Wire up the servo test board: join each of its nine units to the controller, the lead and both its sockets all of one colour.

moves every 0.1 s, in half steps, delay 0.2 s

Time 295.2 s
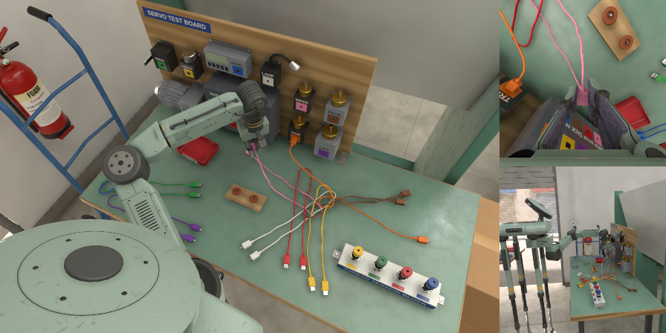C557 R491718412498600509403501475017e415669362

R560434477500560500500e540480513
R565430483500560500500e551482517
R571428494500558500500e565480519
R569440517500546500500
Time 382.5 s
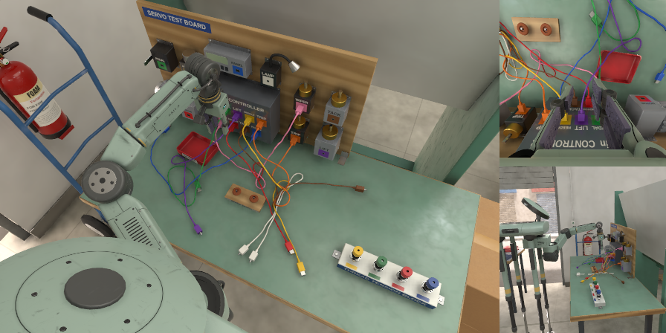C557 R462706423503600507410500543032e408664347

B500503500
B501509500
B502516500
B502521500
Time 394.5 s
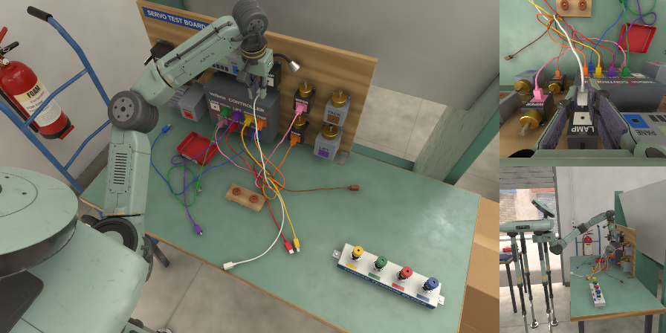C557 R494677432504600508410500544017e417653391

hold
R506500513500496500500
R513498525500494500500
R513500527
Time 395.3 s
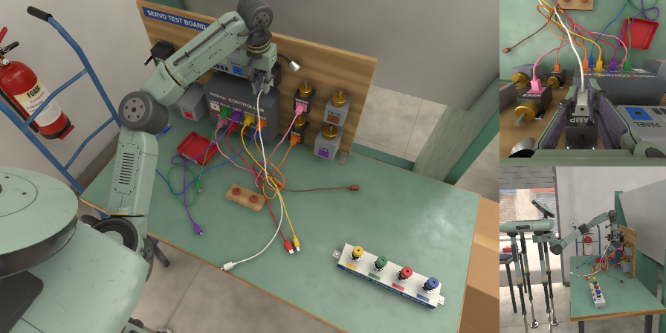C557 R497677438504600507409500542017e425654391

R508500516
R512500523
R513500527
R511500521
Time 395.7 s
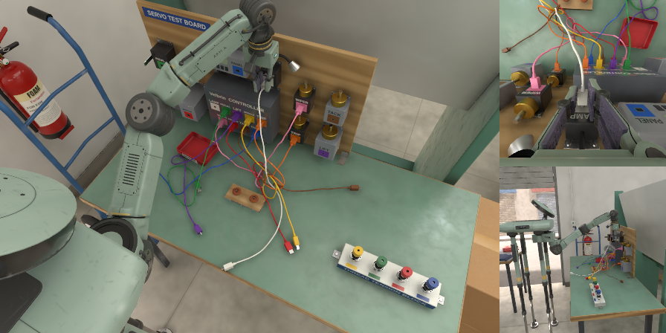C557 R498677440502600506409500542017e430655391

hold
hold
R506500513
R503500505
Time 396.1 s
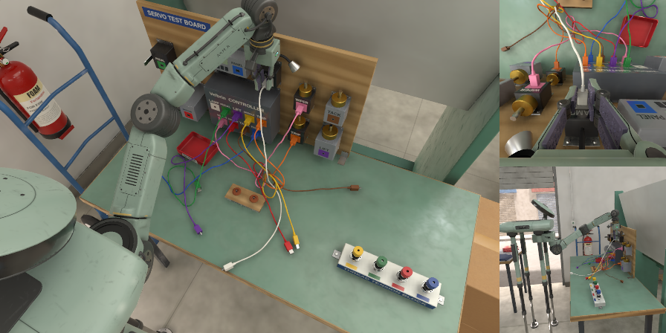C557 R499677441502600505409500542017e431656390

R498500496
R497500495
hold
hold
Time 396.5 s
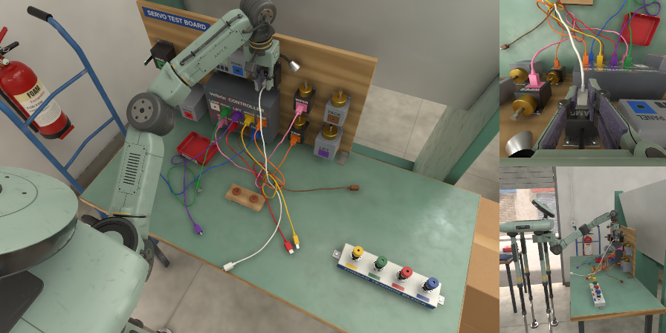C557 R498677440504600508409500542017e427655391

R498498496498500501515
hold
hold
hold
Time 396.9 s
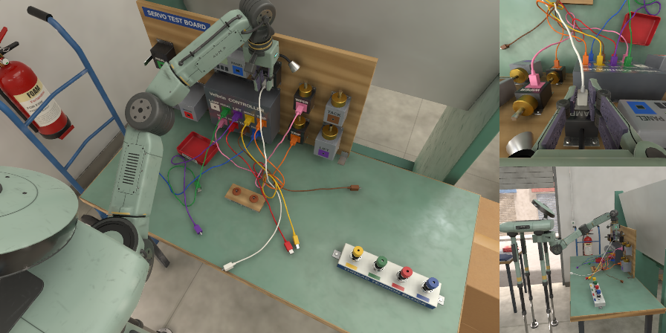C557 R498677440504600508409500542025e427655391

R498498496
R490486480e484482495
R480470461
R470462439
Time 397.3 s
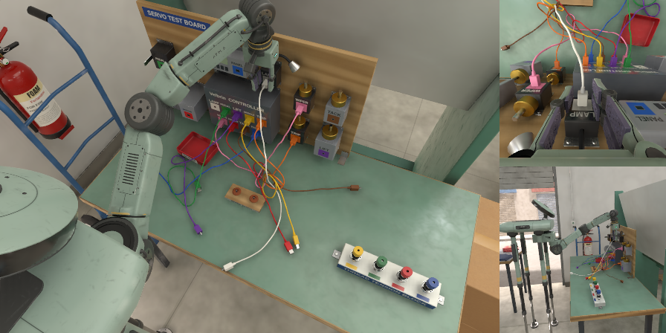C557 R497676438503600507409500542032e426654391

R464464428
R467470434
R473480446e459482489
R485490470
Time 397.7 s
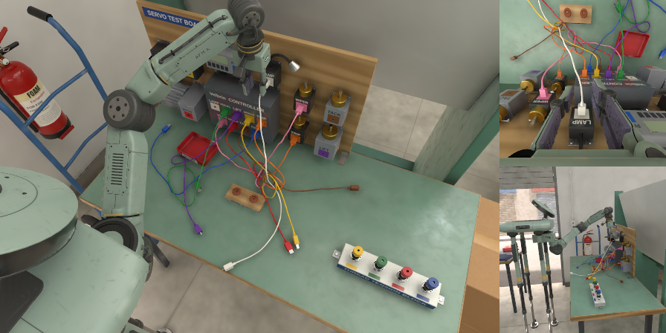C557 R491669425504600508409500542032e414649389

hold
hold
hold
hold
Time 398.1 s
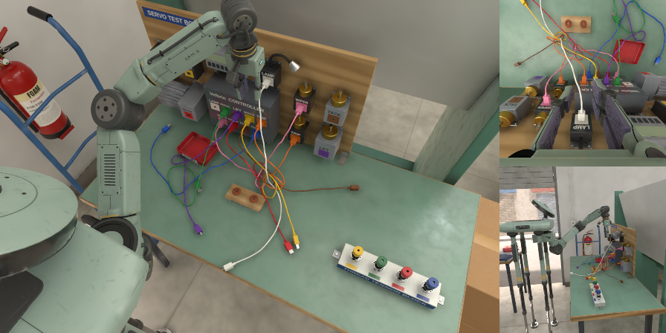C557 R489667421504600508409500542032e411647388

B497506500
B492515500
B489522500
B488523500
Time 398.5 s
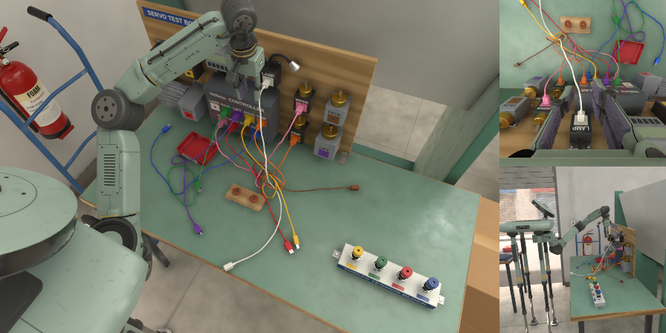C557 R485668421503600507409500542032e408647388

B491517500
B496508500
hold
hold
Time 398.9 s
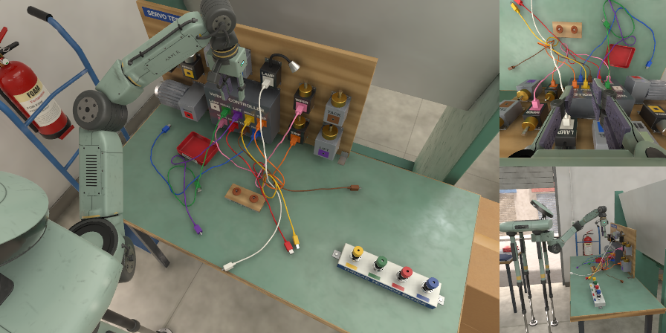C557 R477667421504600507409500542032e400647388

hold
hold
R500500500
hold
hold
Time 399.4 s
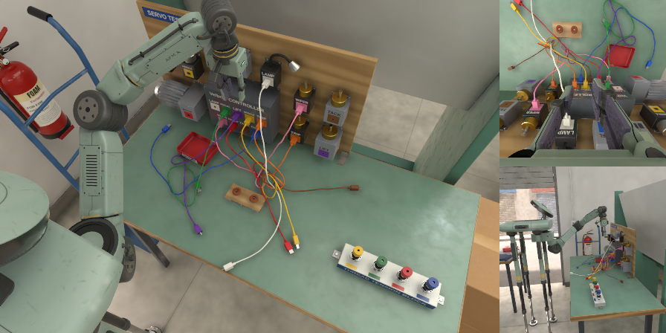C557 R478667421504600507409500542032e400647388

R497516477
R496534453500504500500
R494548434500526500500
R495550427500548500500e460526513
R496548430498560501500e467530514
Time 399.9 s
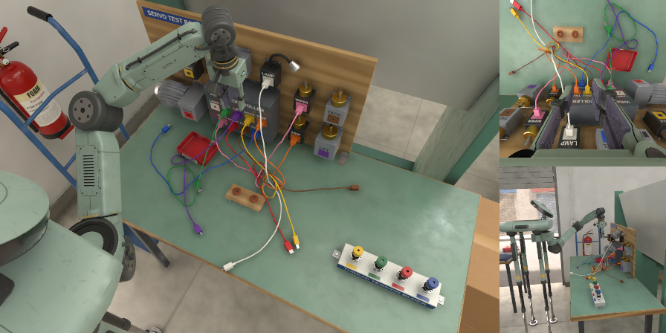C557 R477674412504600508413500550032e394650389

R497542436498564501500e478534518
R496538444498564501500e485538519
R497534445498564501500e492540520
R497530450497562499500e496538518
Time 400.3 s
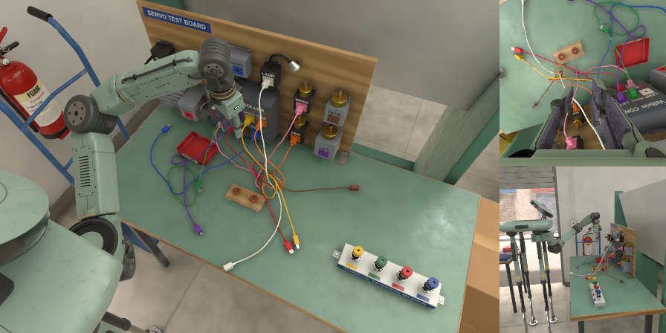C557 R476683398507600505444499583032e388657393

R497530454498562501500
R496528457500562500500
R498528456500562500500e503532514
R498526456498562501500e495508503
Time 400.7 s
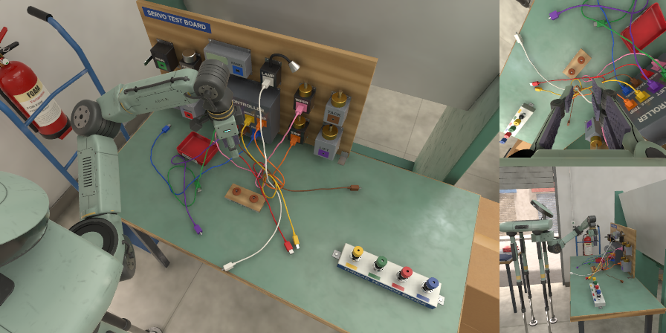C557 R475690387509600502488499599032e388666397

R496526457498564501500e499508503
R495526460498562501500e502520508
R497526459500562500500e502508504
R498524461500562500500e504506503
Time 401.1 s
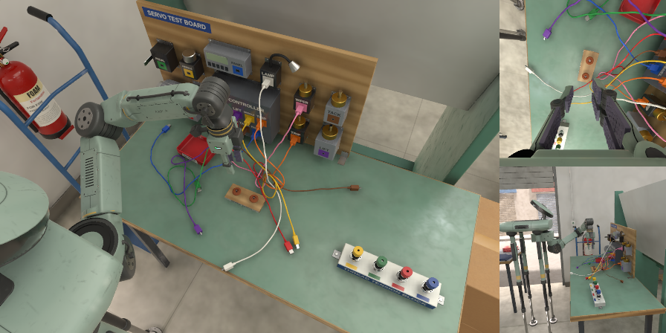C557 R475696378508600497535500594032e388669398

R497524459500564500500e508516507
R497524459498562501500e508506503
R497524459498564501500e511506504
R497524459500564500500e517516507
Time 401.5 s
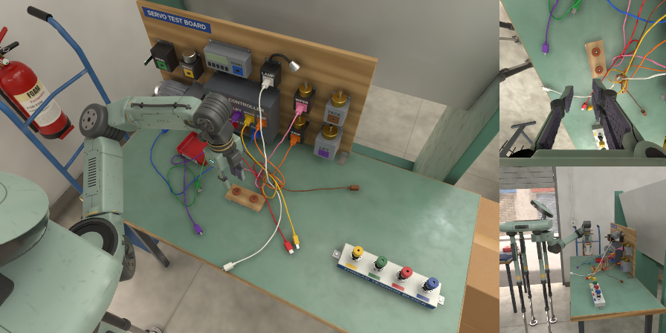C557 R474701369506600494574500567032e389670399

R495524460500562500500e513504503
R495526460500562500500e514502502
R497524459500562500500e524518508
R497526459498562501500e525512505
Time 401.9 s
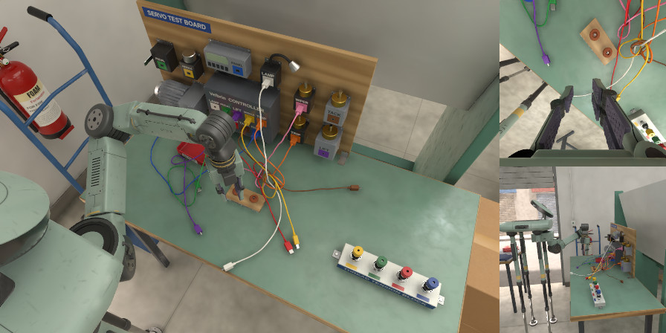C557 R473706360502600492597500526032e393672399

R496528457498564501500e521498501
R495528455500562500500e527508504
R497528454500562500500e540526509
R498530456498562501500e533512504
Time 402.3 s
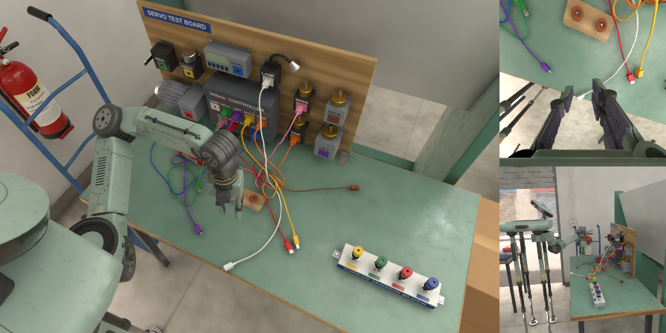C557 R473712351498600492598500478032e399674400

R496534453498562501500e528492497
R495536449500562500500e538508501
R496542444499562498500e553526503
R496552444499560498500e558532500
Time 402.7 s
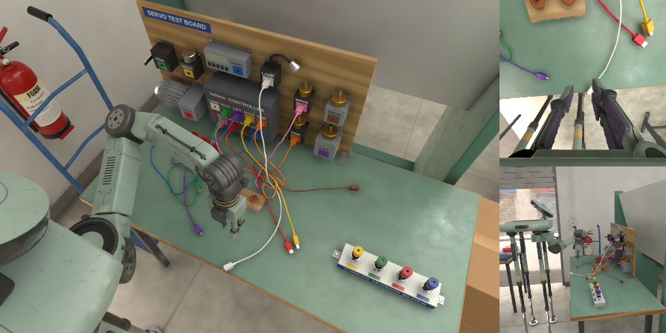C557 R472721339494600494573500432032e407676401

R495560442500558500500
R498558456500538500500
R497552472498516501500
R498532487
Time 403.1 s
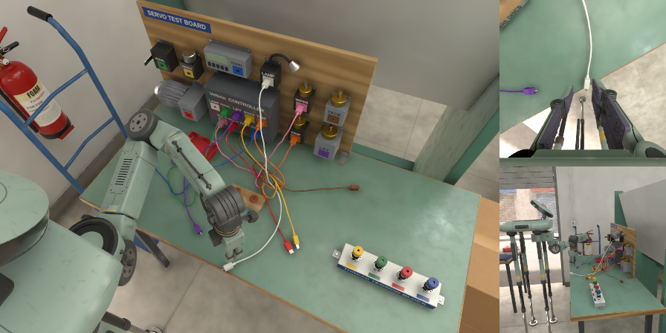C557 R471732329492600497546501411032e419683400

R501510497499500498500
R500500500
hold
hold
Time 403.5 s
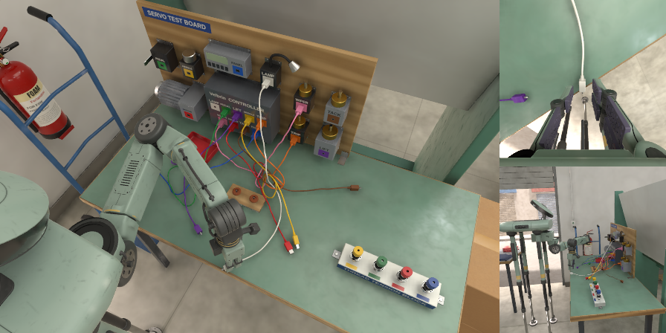C557 R471736327492600496544500410032e421685401

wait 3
R499500503
hold
R500500500
hold
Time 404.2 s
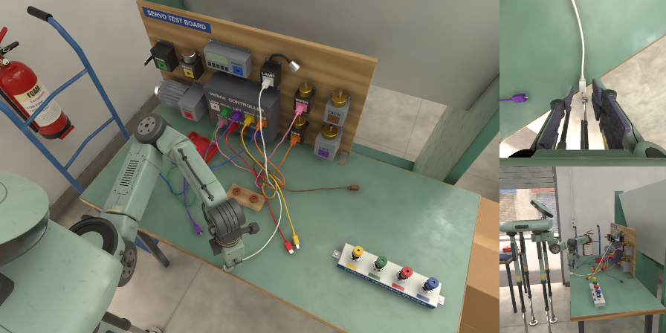C557 R471736327493600496545500410032e420685401

R500510500
R502526499e502504499
R502538499
R500542500
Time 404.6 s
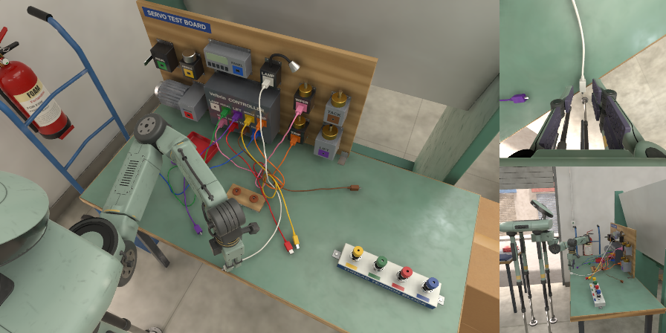C557 R471738327493600496545500411032e420686401

R500536500500502500500
R500528500
R500516500
hold
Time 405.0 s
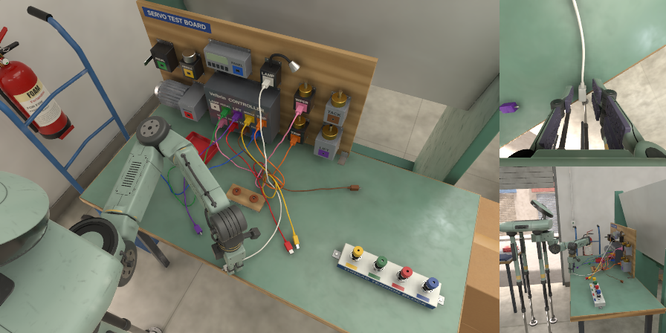C557 R471746327492600496544500410032e421690401

hold
R500500500500500500468
hold
hold
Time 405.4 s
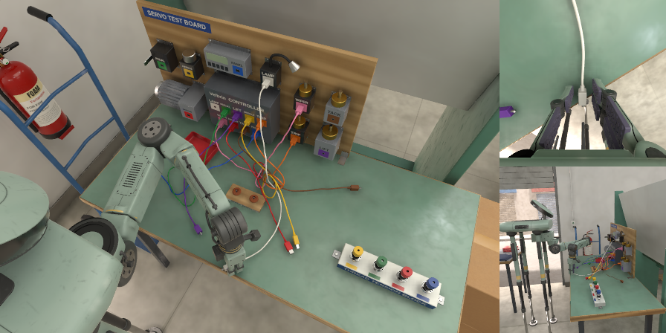C557 R471747327492600496544500410032e421690401

hold
hold
hold
hold
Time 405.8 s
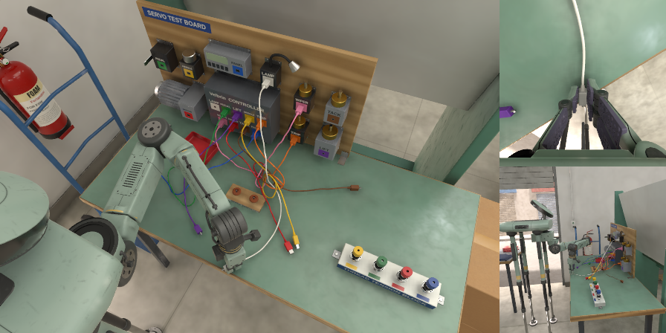C557 R471747327492600496544500410014e421690401

hold
hold
hold
hold
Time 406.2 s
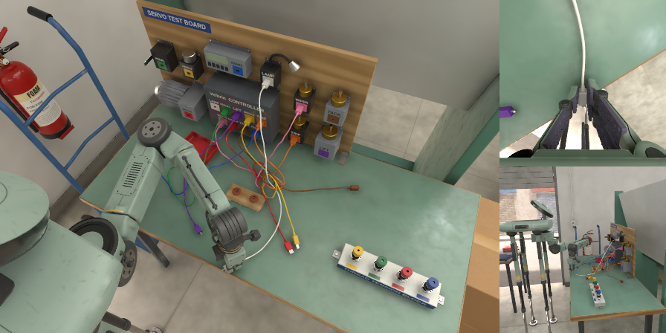C557 R471747327492600496544500410013e421690401

hold
R501472502500498500500
R504442504500494500500e499466494
R513414513500480500500e492448493
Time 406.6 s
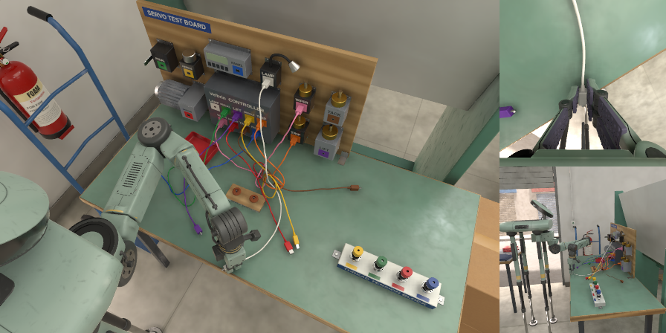C557 R471745327492600496544500410013e421689401

R521396521500462500500e487440491
R528388529500448500500e481436489
R530392534501442502500e478432487
R528402538501438502500e474434484
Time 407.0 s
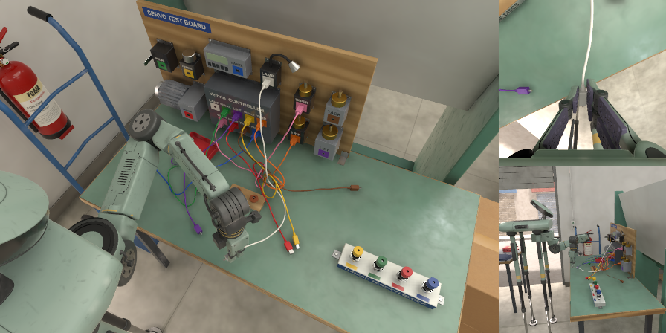C557 R475724331494600494565500424013e417677400

R527408540500436500500e471438483
R523418542500438500500e469442482
R517424543500438500500e466446481
R509430545500438500500e465456484
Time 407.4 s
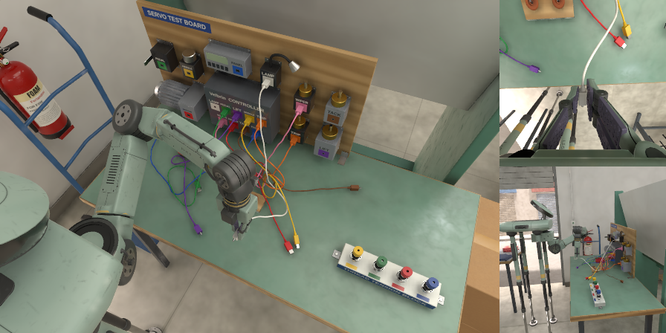C557 R481704340497600492592500461013e411664396

R502434548502440499500e474482493
R491442554500438500500e469488496
R483450555500438500500e453478490
R474458560501438502500e439472486
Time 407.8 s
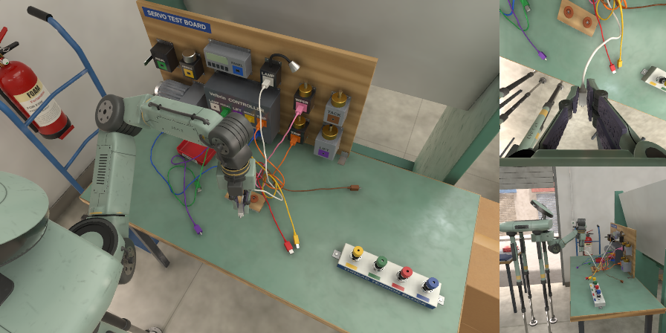C557 R481689350501600491600500507013e404658394

R467470559501440502500e445492494
R462482559500440500500e447510502
R459490561500438500500
R455496558501440502500
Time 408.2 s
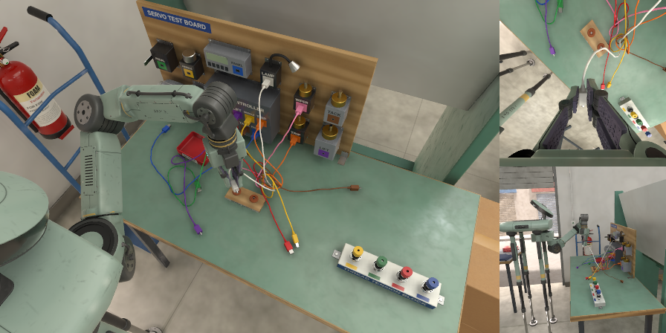C557 R475682363505600492586500551013e392656393

R453500557503440501500
R455506558502440499500e429490475
R455508558500440500500e435490472
R455512558501440502500e442492473
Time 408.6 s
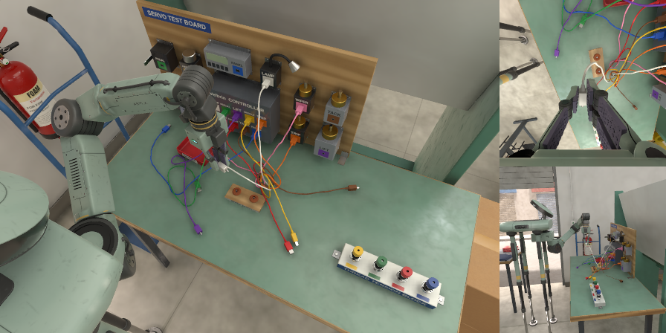C557 R465682376508600495554500584013e377655389

R456514560501438502500e450510485
R457516562500438500500e460524496
R459518565500440500500e460516491
R460522567500440500500e462500481
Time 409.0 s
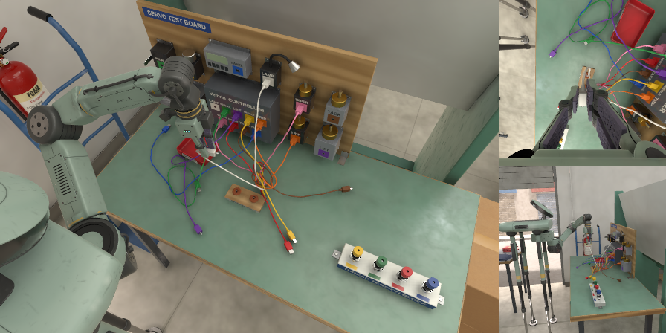C557 R455685389509600499510500599013e366657385

R462524568503440501500e466494477
R464526572503440501500e472496480
R467530577500440500500e483514497
R471538580500438500500e490530512
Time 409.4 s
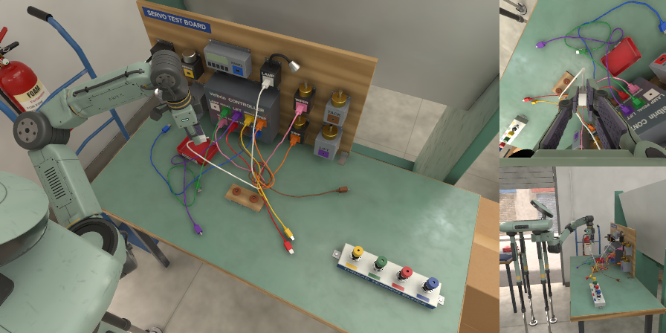C557 R446691407508600504460500592013e358657381

R475548584500438500500e496524511
R485560590503440501500
R497570591503444501500
R511572589503452501500
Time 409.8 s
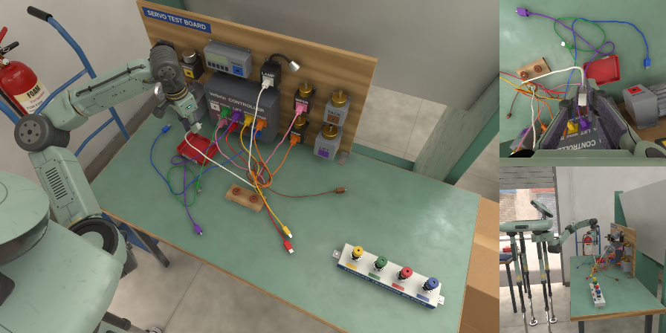C557 R441701423506600506427500568013e358662384

R522566583502462499500e540518531
R528546569502478499500
R527524554
R517508530
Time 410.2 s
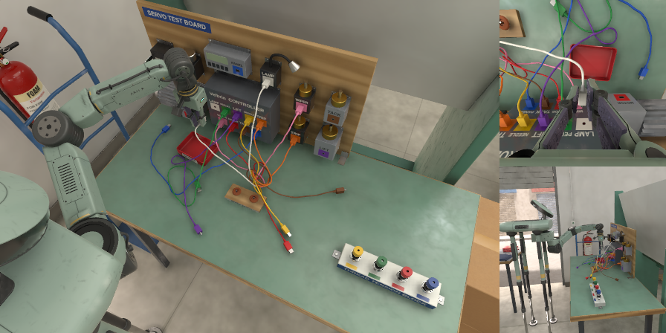C557 R445715442504600507410500544013e366666390

R506500508
hold
hold
hold
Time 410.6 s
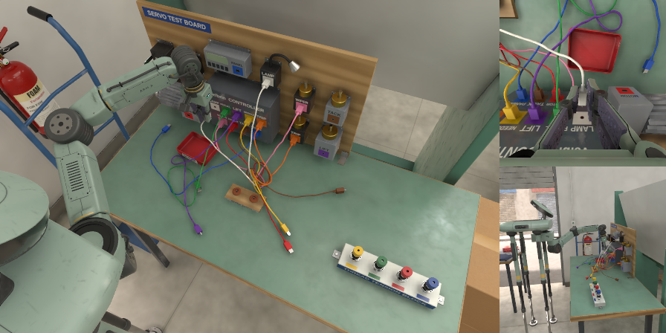C557 R447715444504600508410500544013e369668392

hold
R507500514500498500500
R513500527
R515502526
R511500521
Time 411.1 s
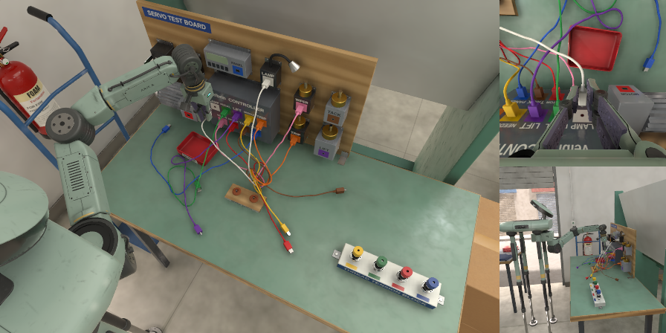C557 R448715447504600508410500543013e371668393

R509498518
R508500516
R508500516e514496502
R508500516
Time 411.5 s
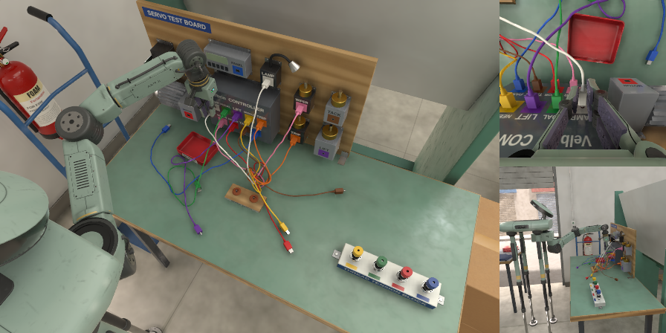C557 R450716451504600508410500544013e375669395

R511498521
R512498523
R511500521
hold
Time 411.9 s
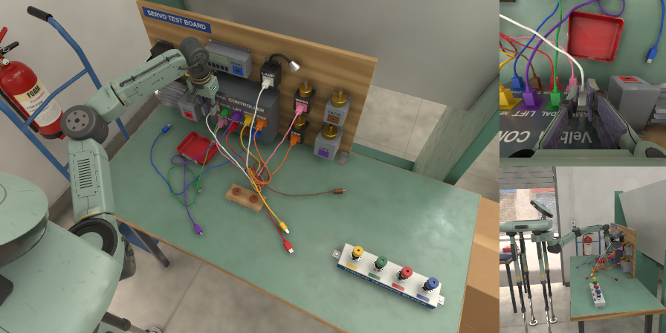C557 R451716453503600505410500544013e379669396

hold
R507500514
R503500505
R500500496
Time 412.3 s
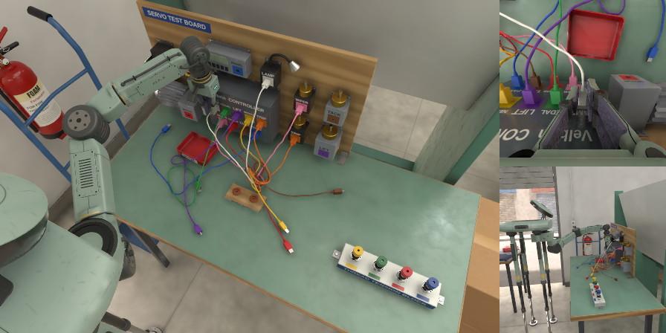C557 R451716453502600505410500543013e379669396

R499498494
R499498494502500499500
hold
hold
